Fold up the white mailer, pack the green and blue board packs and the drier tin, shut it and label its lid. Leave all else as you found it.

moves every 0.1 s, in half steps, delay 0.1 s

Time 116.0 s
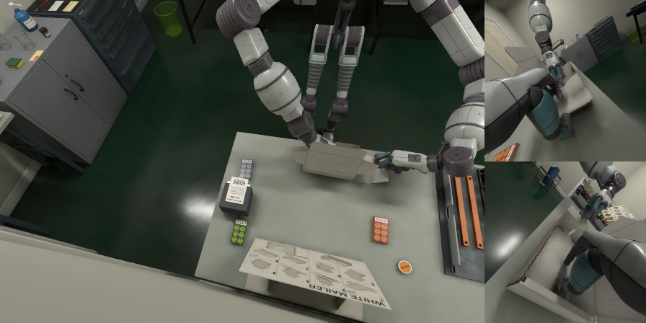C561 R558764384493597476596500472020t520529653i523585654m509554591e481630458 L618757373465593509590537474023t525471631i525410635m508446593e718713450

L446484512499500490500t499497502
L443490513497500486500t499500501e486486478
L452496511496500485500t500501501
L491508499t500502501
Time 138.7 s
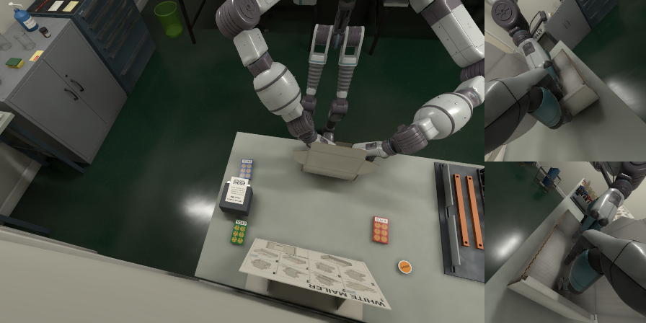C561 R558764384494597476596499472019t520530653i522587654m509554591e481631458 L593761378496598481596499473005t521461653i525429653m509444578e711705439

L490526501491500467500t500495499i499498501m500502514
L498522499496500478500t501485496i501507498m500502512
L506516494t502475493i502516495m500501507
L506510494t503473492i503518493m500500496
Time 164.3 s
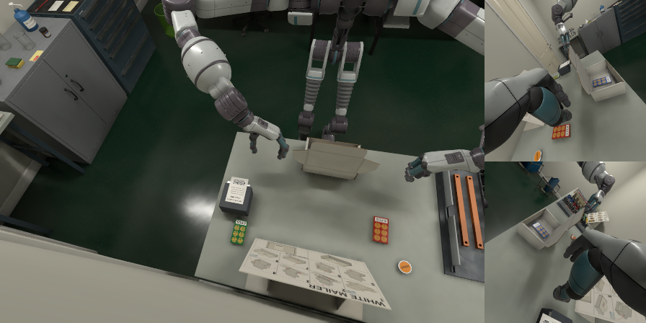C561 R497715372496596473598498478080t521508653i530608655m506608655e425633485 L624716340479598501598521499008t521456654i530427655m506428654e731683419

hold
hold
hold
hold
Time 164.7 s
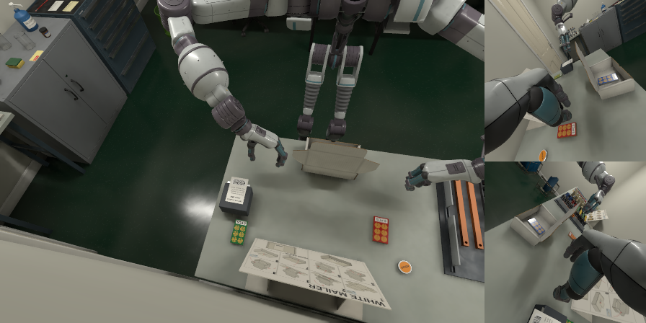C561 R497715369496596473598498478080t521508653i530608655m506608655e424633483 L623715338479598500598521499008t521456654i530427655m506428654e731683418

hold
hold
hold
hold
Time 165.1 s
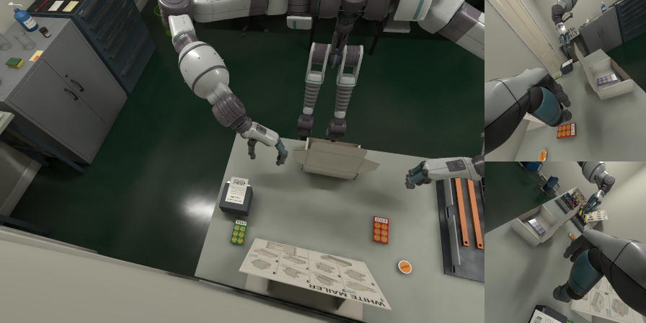C561 R497715369496596473598498478080t521508653i530608655m506608655e424633483 L623716337479598500598521499008t521456654i530427655m506428654e731683418

hold
hold
R474502466
R449502432
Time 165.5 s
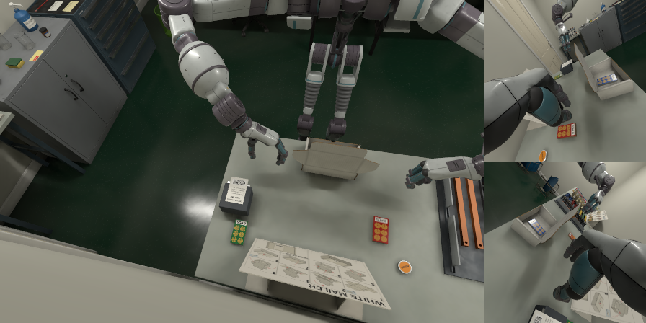C561 R495714367496596472598498478080t521508653i530608655m506608655e424634482 L623715338479598500598521499008t521456654i530427655m506428654e731683418

R437504417
R437502417
R439500418
R441500420e523508441
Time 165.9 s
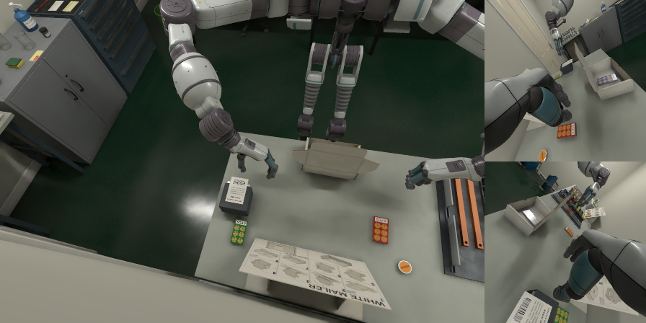C561 R484715352497596473598497479080t521508653i530608655m506608655e428637471 L623716337479598500598521499008t521456654i530427655m506428654e731683417

R445502417e527510434
R450500413e531512432
R457504409e537516426
R466508407e543520421
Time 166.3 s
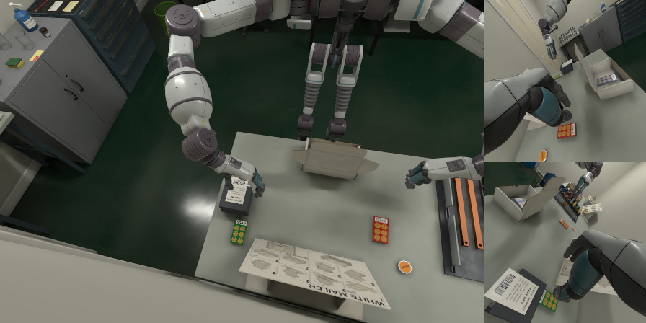C561 R472715332497596473598497479080t521508653i530608655m506608655e435640456 L623715338479598500598521499008t521456654i530427655m506428654e731683418

R473532417e545530422
R481556432e542542434
R488580456e532548452
R494594479e519550472
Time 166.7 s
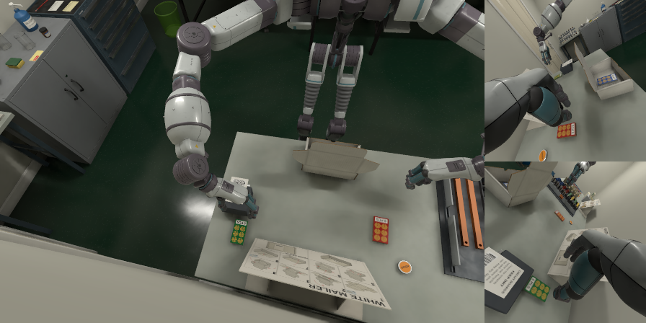C561 R468723318497596473598497479080t521508653i530608655m506608655e444649442 L623716338479598500598521499008t521456654i530427655m506428654e731683418

R496600495e511552483
R499596502e508552488
R500556500498500499500e505530496
R502522501
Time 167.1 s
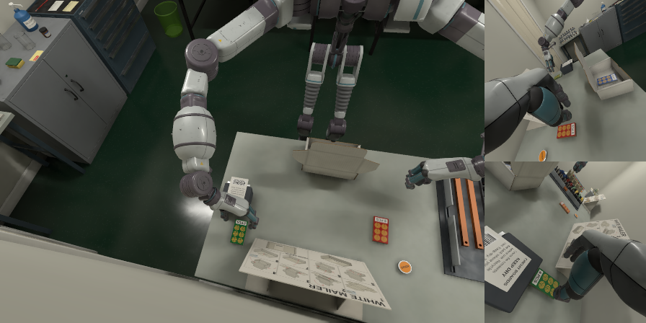C561 R467743316497596473598497478080t521508653i530608655m506608655e446658439 L623715338479598500598521499008t521456654i530427655m506428654e731683418

hold
R502498501
hold
hold
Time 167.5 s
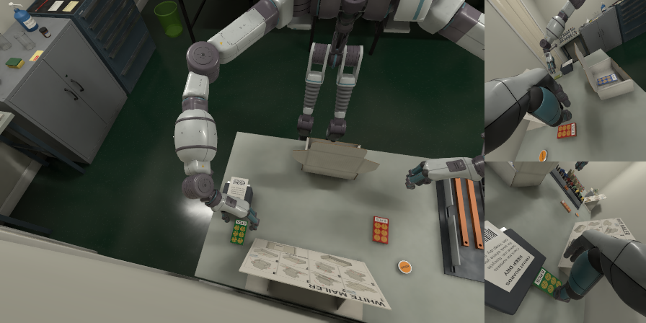C561 R468744316497596473598497479080t521508653i530608655m506608655e446658439 L623715338479598500598521499008t521456654i530427655m506428654e731683418

R501502498 L499502497
R501502498
hold
hold
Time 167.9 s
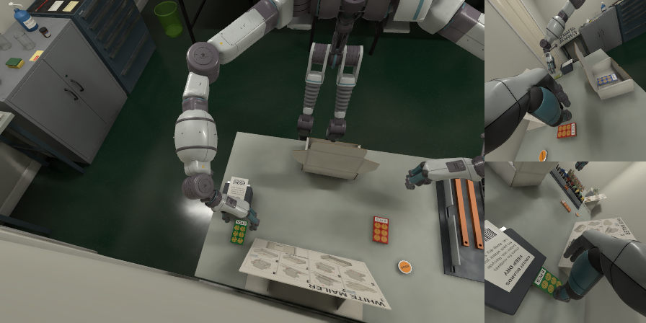C561 R468744316497596473598497479080t521508653i530608655m506608655e446659439 L623716337479598500598521499008t521456654i530427655m506428654e731683417

hold
R493530500511500498500
R487562498522500496500
R488582497528500494500
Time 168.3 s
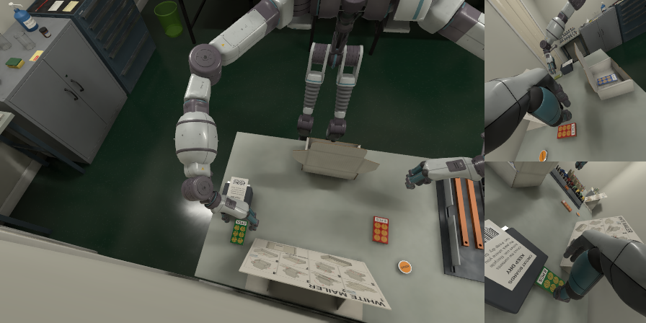C561 R466750317499598480598497478080t521508653i530608655m506608655e451663434 L623715338479598500598521499008t521456654i530427655m506428654e731683417

R494576494522500496500
R499564497513500499500
R499546502
R498522503 L501498503
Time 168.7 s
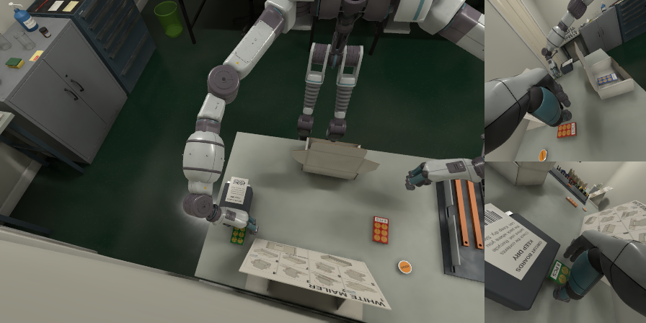C561 R466764316501600491598497478080t521508653i530608655m506608655e463674425 L623716337479598500598521499008t521456654i530427655m506428654e731683417

hold
R500502500
hold
hold
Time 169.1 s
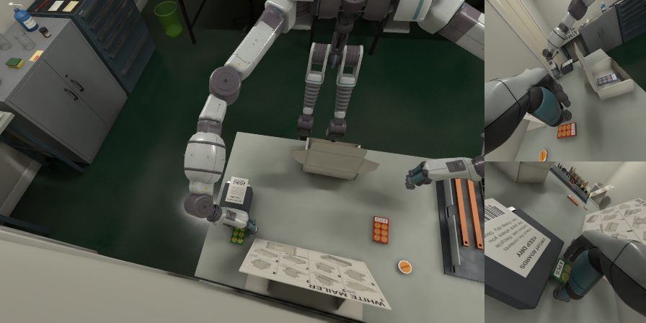C561 R466765317500600491598498478080t521507653i530608655m506608655e463675425 L623716337479598500598521499008t521456654i530427655m506428654e731683417

hold
Rt500504500i500497500m500496500
Rt500506500i500496500m500495500
Ri500496500m500495500 L500500500
Rt500505500i500496500m500495500
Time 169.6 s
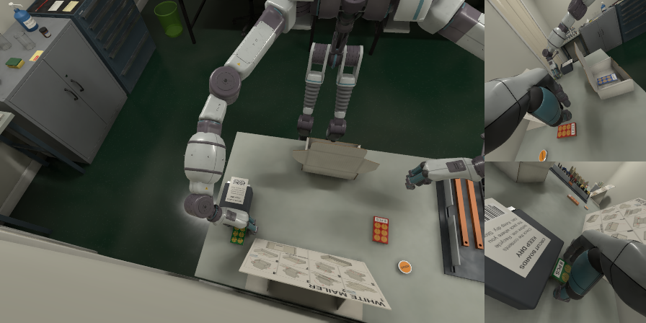C561 R466765317500600491598498478074t521510653i530605655m506605655e463675425 L623716337479598500598521499008t521456654i530427655m506428654e731683417

Rt500505500i500496500m500495500
Ri500495500m500495500
Rt500504500i500495500m500495500
Rt500504500i500495500m500494500
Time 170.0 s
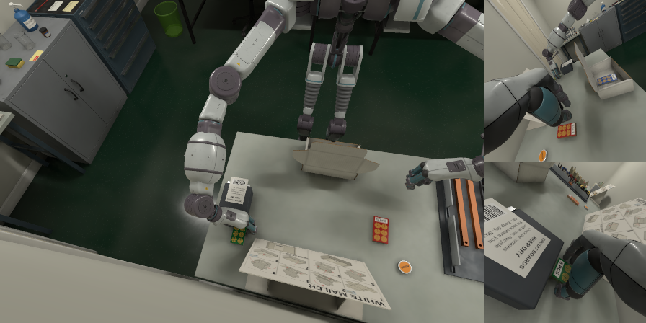C561 R466765317500600491598498478065t521514653i530600655m506599655e463675425 L623716337479598500598521499008t521456654i530427655m506428654e731683417

Rt500504500i500495500m500494500
Rt500505500i500495500m500494500
Rt500505500i500494500m500499500
Rt500505500i500494500
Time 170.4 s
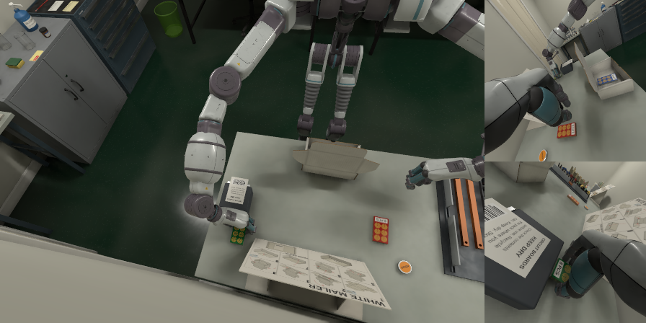C561 R466764317500600491598498478054t521518653i530593655m506592655e463675425 L623716337479598500598521499008t521456654i530427655m506428654e731683417

Rt500505500i500494500
Rt501504500i500498499m500497499
Rt501510499i500494499m500495499
Rt502517498i500490498m500493499
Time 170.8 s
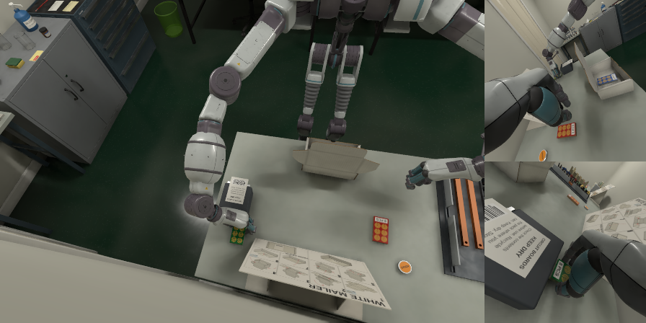C561 R466764317500600491598498478052t521518653i530591655m506592654e463675425 L623716337479598500598521499008t521456654i530427655m506428654e731683417

Rt502519498i500489498m500494499
Rt502520497i500488497m500493498
Ri500487497
hold
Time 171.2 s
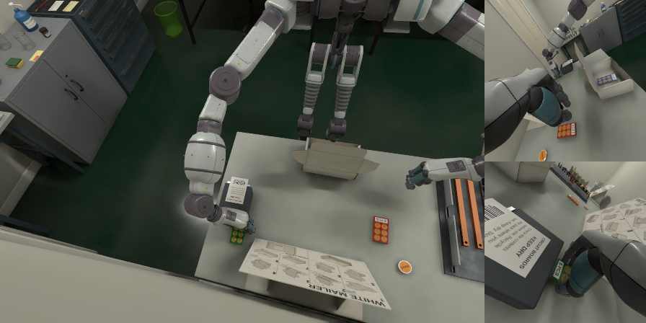C561 R466764317500600491598498478049t521520653i530589654m506590654e463674425 L623716337479598500598521499008t521456654i530427655m506428654e731683417

hold
R500486500
R500466500
R498430499
R498402499
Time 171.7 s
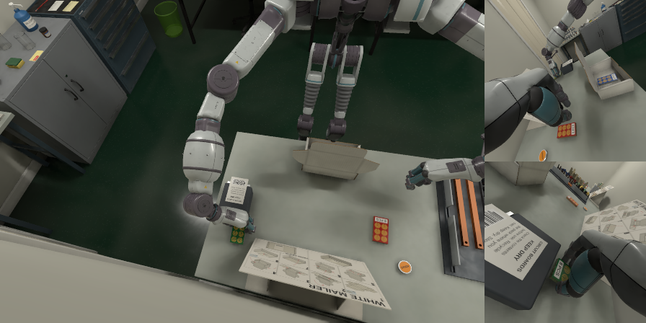C561 R466758316500600491598498478047t521520653i531590654m506587653e460670426 L623716337479598500598521499008t521456654i530427655m506428654e731683417

R498386499
R502388501501500498500m500498500
R501390503e483432515
R501392506
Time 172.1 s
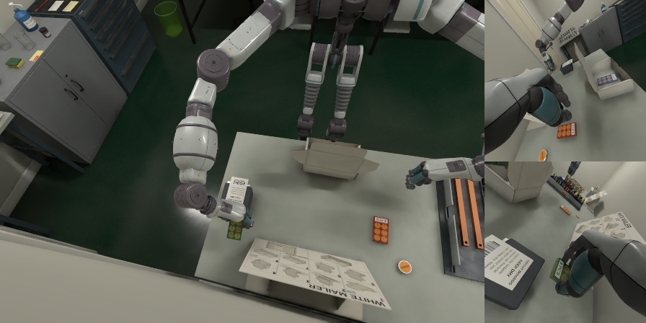C561 R466731317500600491598498478047t521521653i531590654m506587654e454656430 L623716337479598500598521499008t521456654i530427655m506428654e731683417

R506396521500502500500
R513412545500504500500
R519440573
R526470594501504498500
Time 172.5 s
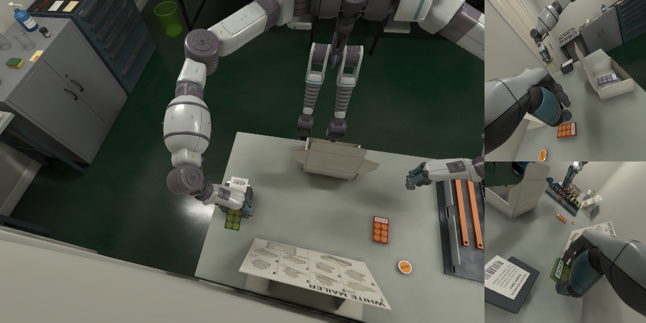C561 R468716325499600490597498476047t521521653i531590654m506587654e444642442 L623716337479598500598521499008t521456654i530427655m506428654e731683417

R534494604
R538502605501504498500e443476599
R542508603e452482593
R544510604499502497500e458488592
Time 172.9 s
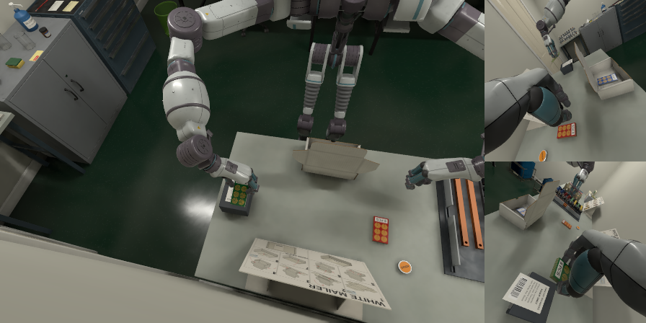C561 R475716347499600491596498473047t521521653i531590654m506587654e432637462 L623716337479598500598521499008t521456654i530427655m506428654e731683417

R545512602499504497500
R543510601501504498500
R545514602
R546512600501502498500
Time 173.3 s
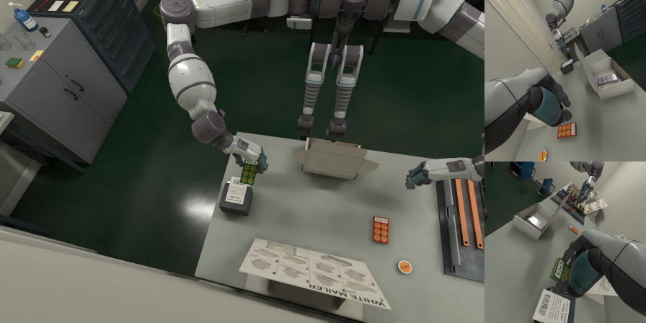C561 R484718369499600491596498471047t521521653i531590654m506587654e424636480 L623716337479598500598521499008t521456654i530427655m506428654e731683418

R546512600501504498500e479502578
R546512600501504498500e481516579
R546510600501504498500e483530580
R545512598
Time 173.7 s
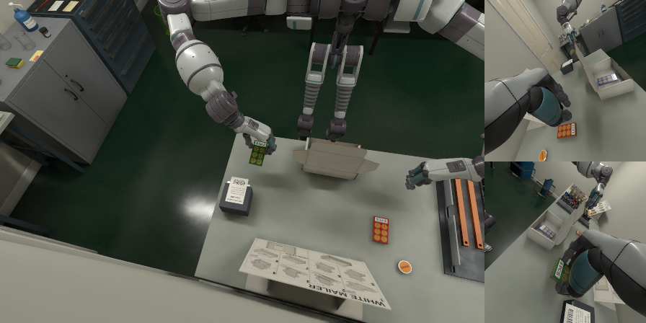C561 R494721390499600491595498468047t521521653i531590654m506587654e420640497 L623716337479598500598521499008t521456654i530427655m506428654e731684417

R555510590501502498500
R569516577501504498500e495526540 Le499500502
R587520546e500514493
R600522516500504500500e506496448 Le500496500
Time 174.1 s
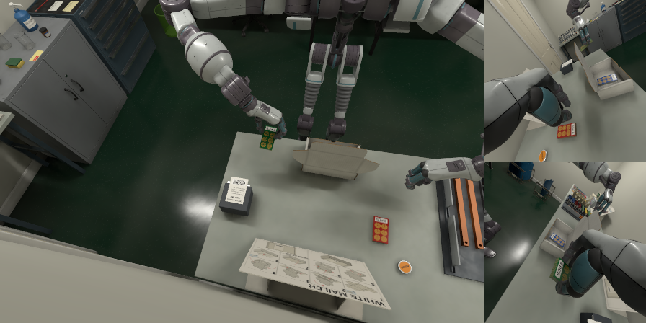C561 R507724406499600490594497466047t521521653i531590654m506587654e419644505 L623715338479598500598521499008t521456654i530427655m506428654e731684417

R605524491e513484412
R605520476501504498500e523476390
R604526473501504498500e531476379
R599524474e533484385
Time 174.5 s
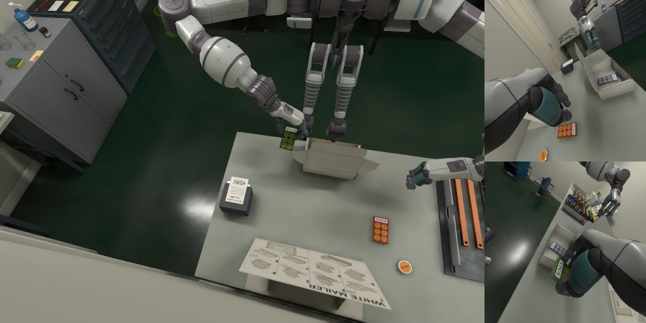C561 R530730403499600492593498463047t521521653i531590654m506587654e423640484 L623716337479598500598521499008t521456654i530427655m506428654e731683418

R568510481e524492425
R534508492498502499500e513506463
R516500494e506510484
R512502496e503512488
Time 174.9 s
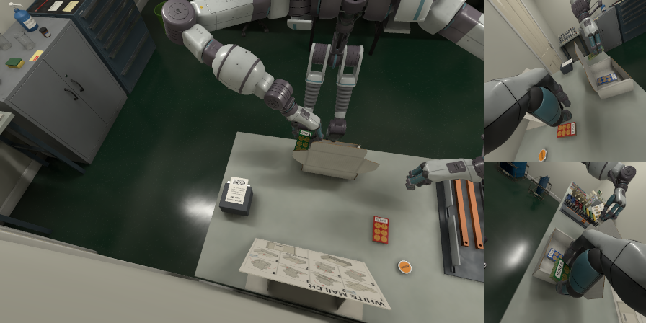C561 R540732401499600491592498462047t521521653i531590654m506587654e427639472 L623716337479598500598521499008t521456654i530427655m506428654e731683417

R513504494e504512486
R516504494e506510484
R521502494e503534488
R522504496e494570498
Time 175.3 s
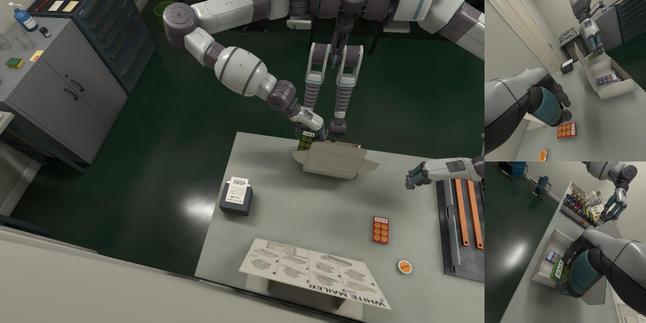C561 R545733399499600491592498462047t521521653i531590654m506587654e428643469 L623716337479598500598521499008t521456654i530427655m506428654e731683417

R517502497e493596507
R511504498e498602511
R512502496e504596508
R515502496e508590506
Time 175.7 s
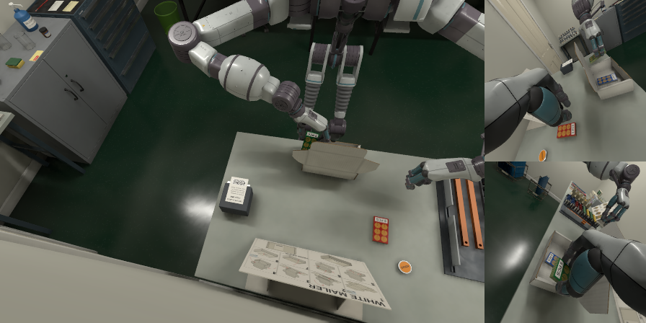C561 R547733399499600491592497462047t521521653i531590654m506587654e427663471 L623715337479598500598521499008t521456654i530427655m506428654e731683417

R518506495e512592503
R522506493e520600499
R526506493499502502500t503519497i498486497e526604493
R529506493e533600491
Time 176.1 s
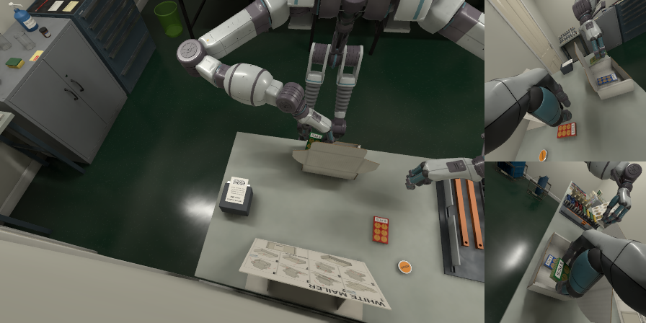C561 R552734398499600492592498461047t521521653i530590654m506587654e431684470 L623716337479598500598521499008t521456654i530427655m506428654e731683417

R530506491e536590490
R532504492e537582488
R532508492e538576487
R538508489e551584481
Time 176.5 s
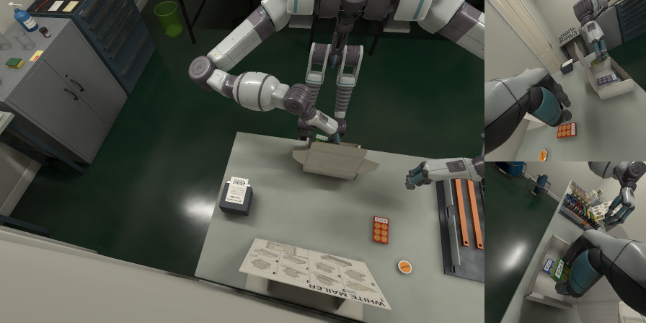C561 R558736396499600492592498461047t522521653i529590654m506587654e439702468 L623716337479598500598521499008t521456654i530427655m506428654e731683417

R564512483e583614469
R581516479e603622461
R558512486e571578473
R523502494497500501500
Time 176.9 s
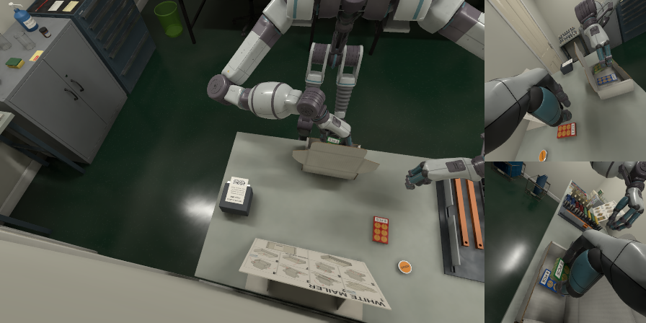C561 R571739393499600492592498461047t522521653i529590654m506587654e456722462 L623716337479598500598521499008t521456654i530427655m506428654e731683417

hold
hold
R497500501
hold
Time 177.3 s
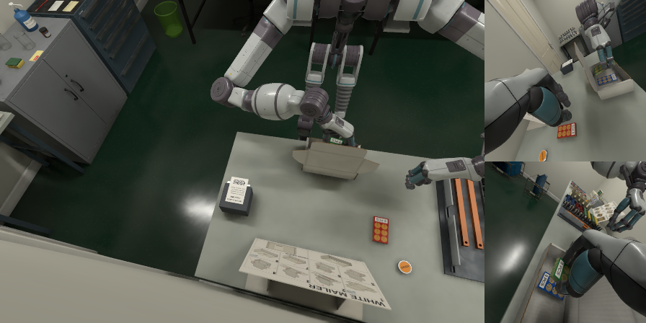C561 R571738393499600491592497461047t522521653i529590654m506587654e456723462 L623716338479598500598521499008t521456654i530427655m506428654e731683417

R498522499
R493554500
R492578502
R494582501500500500500t501519497m501499500e501524534
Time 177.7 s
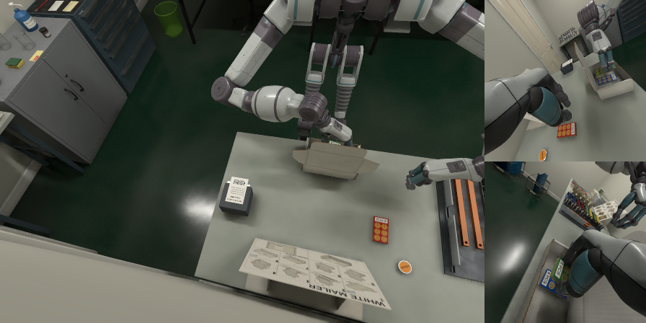C561 R570748393499600491592497461047t522521653i529590654m506587654e456726467 L623716337479598500598521499008t521456654i530427655m506428654e731683417

R499572502e501518527
R500556500t501518497
R500534500t501508499i500494499m500499500
R497518501t499487502i500510503m499500500
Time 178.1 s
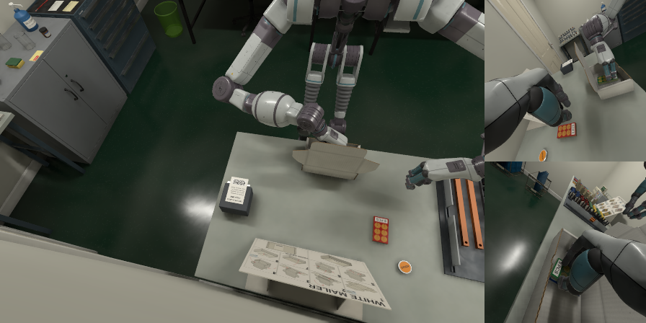C561 R570759393500600491592497461027t522535651i529579652m506586654e456729471 L623715337479598500598521499008t521456654i530427655m506428654e731683418

Rt499485502i500512503m499501500
Rt500489501i500512503m500502500
Rt500495500i500512502m500503500
Rt500496500i500513502m500503500
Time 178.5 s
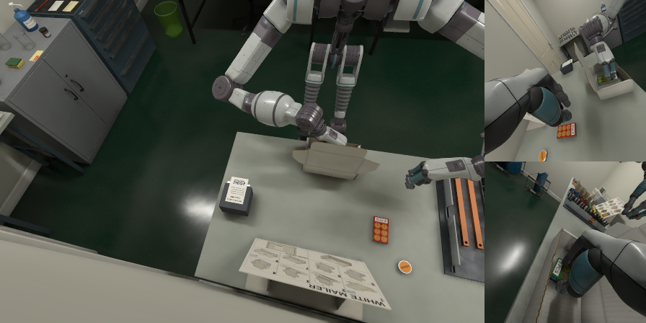C561 R569759393501600490592496461044t521520653i529582652m506588654e456729472 L623716338479598500598521499008t521456654i530427655m506428654e731683417

Rt500494500i501519502m500506500
Rt500494500i501525502m500511500
R501516498t500497500i502528502
Rt500501500i502526502
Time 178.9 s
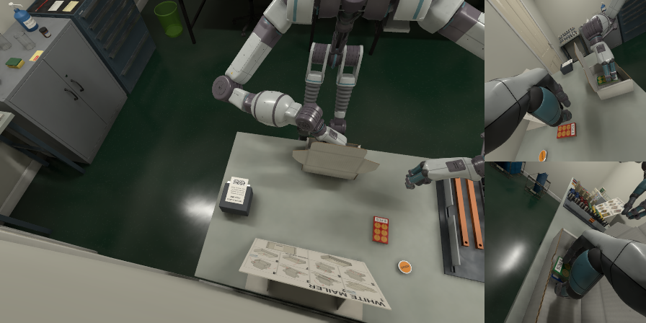C561 R570760393501600490592496461066t521514653i530603654m506599653e456730472 L623716338479598500598521499008t521456654i530427655m506428654e731683418

Rt500501500i501503501m500502501
Rt500501500i500492501m500499501
Ri499489500
hold
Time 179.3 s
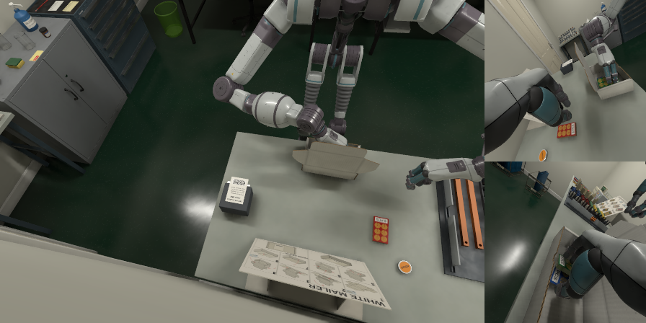C561 R570761393499600491592497461066t521515653i530603655m506602655e456730472 L623716337479598500598521499008t521456654i530427655m506428654e731683417

Rm500498500
Ri500499500m500497500
Li500501499
R500478500m500497500 L500500471t500503499i500498499m500497500
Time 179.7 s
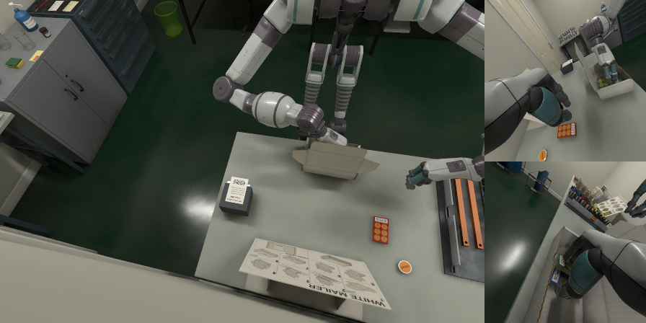C561 R570761393499600491592497461065t521516653i530601654m506602655e456730472 L623716337479598500598521499008t521456654i530428655m506428654e731683417

R500442500 L501502426t500506500i500494500m500494500
R493416500t500504500i500496500m500497500e487468469 L501502395498496499500t500510500i500490500m500491500
R482410502t500507500i500493500m500494500e480458472 L502506386496490495500t500511500i500489500m500489500
R462420511501500498500t500510500i500490500m500492500e466456497 L498502388492484490500t500512500i500489500m500489500
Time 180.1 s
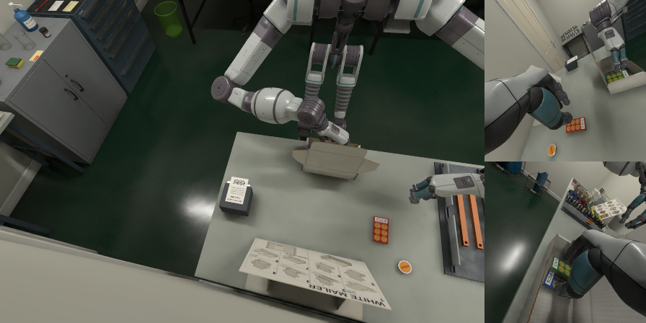C561 R568746393499600491592497461058t521519653i530597655m506597655e454724467 L624716318480598499598520502026t521465653i530419654m506419654e720686407

R441434521501502496500t500511500i500489500m500490500e451456530 L494498390489478488500t500512500i500489500m500488500
R421458529502504494500t500510500i500489500m500489500e440458565 L487500393487476487500t500512500i500489500m500489500
R410478531501506491500t500509500i500489500m500489500e436458589 L480500393484474487500t501511500i500488500m500489500
R406492529499506490500t500509500i500489500m500489500e436456604 L473514396484474487500t501511500i500488500m500489500
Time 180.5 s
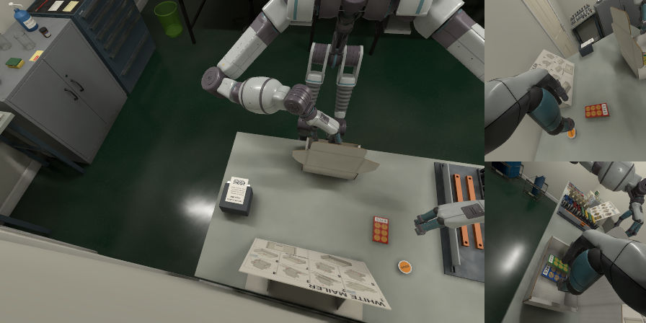C561 R553735398503600491591494458032t521531653i530584655m506584655e442715479 L622716295489599489598513516054t521479653i530405654m506404654e708685397

R407498532501504488500t500509500i500489500m500489500e440452609 L473534403486474486500t500511500i500489500m500489500
R408496530502504489500t500510500i500495500m500494500e445444608 L477560427486474486500t500510500i500491500m500491500
R407498532501506491500t500505500i500498500m500498499e451436607 L484590456484474487500
R407498532501506491500t500503499i500496499m500497499e455428604 L492608483484474487500
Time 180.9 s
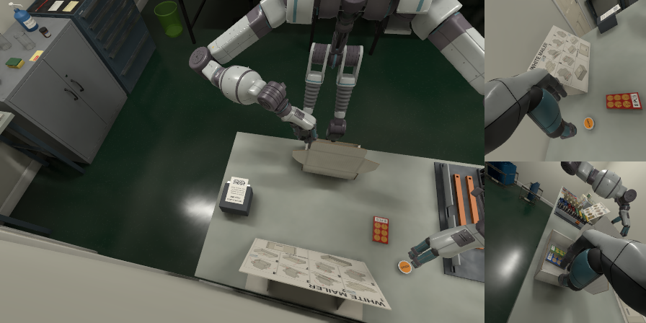C561 R533734404510599490588487455013t521541653i530575655m506575655e430703501 L618728279501598481594506534078t521491653i530393655m506393654e699686391

R407498532499506490500t500499500i500498500m500498500 L497614498486474488500
R406494529499506490500t499500500i500499500m500501500 L497584501488482492500
R408496530501506491500t500506499i500497499m500499499 L499542502493492496500
R431498521500504493500t500501500i500499500m500499500
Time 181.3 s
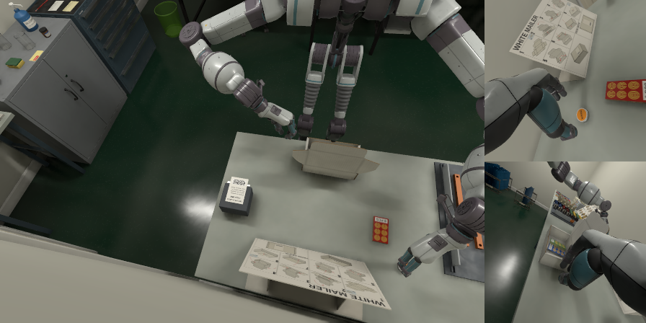C561 R511733411517598489585480451008t521544653i530571654m506573654e422686522 L618745278510596475589503545080t521492653i530392654m506392654e700693394

R466500511m500500501
Rt501505499i500497499m500499500
Rt500500501i500501500 L501504498
Rt500501500i500499500
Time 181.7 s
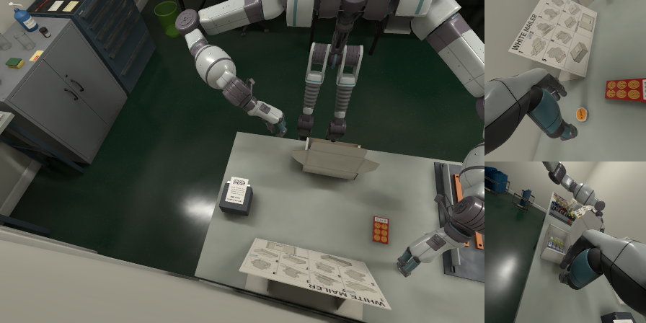C561 R509733411518598489584479451004t522546652i530570654m506572654e421681526 L618745278510596474589503545080t521492653i530392654m506392654e700693394

Rt500498501i500503501
Rt500499500 L499498502
R501500503
hold
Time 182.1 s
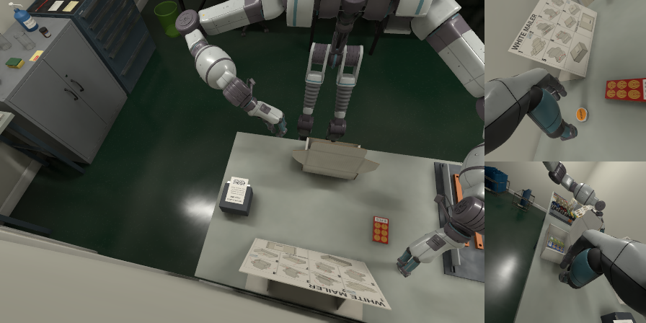C561 R509733412518598489585479451007t522544653i530572655m506572654e421681526 L618745278510596474589503545080t521492653i530392654m506392654e700693394

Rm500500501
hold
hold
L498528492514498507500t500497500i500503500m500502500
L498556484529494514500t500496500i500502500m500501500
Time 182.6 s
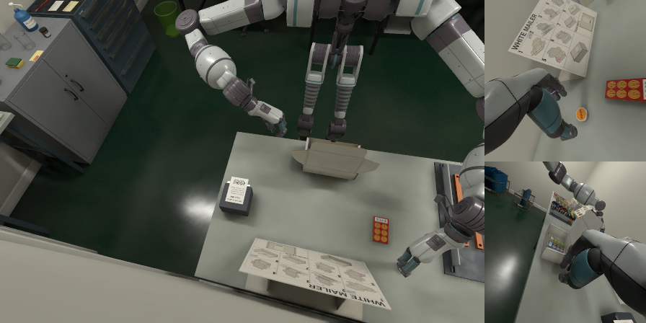C561 R510733412518598489585479451008t522544653i530573655m506572655e421681526 L618749277507598481589503546078t521491653i530393654m506393654e698693393

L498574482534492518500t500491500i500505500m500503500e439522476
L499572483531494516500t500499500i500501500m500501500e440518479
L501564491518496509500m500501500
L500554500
